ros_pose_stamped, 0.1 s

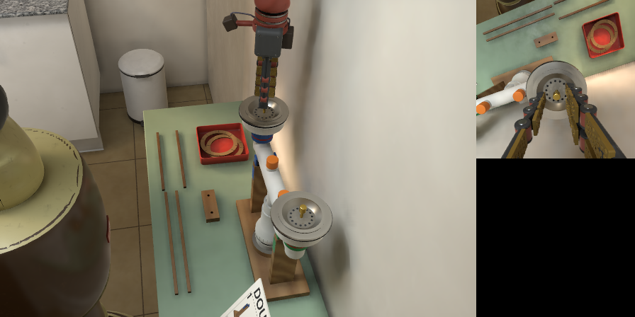R 580 133 369, -1 -1 -100, 30 95 -1, 32. Camera 351 -675 1011, 15 69 -71, 98 -19 2
pose: {position: {x: 0.5796, y: 0.1326, z: 0.3694}, orientation: {x: -0.151, y: -0.989, z: 0.004, w: 0.003}}
gripper: {position: 0.0321}

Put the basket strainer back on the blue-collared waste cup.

pose: {position: {x: 0.5660, y: 0.1330, z: 0.4106}, orientation: {x: -0.151, y: -0.989, z: 0.005, w: 0.003}}
gripper: {position: 0.0721}
